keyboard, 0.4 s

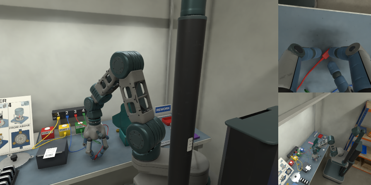R -218 519 702, -2 100 -8, -96 0 27, 25, tips 0 -22 158, 24 0 157, 0 22 158, -131 0 131. Base. Camera 543, 0 27 96, 100 0 0

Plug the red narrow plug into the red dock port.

> a1 f6 s3
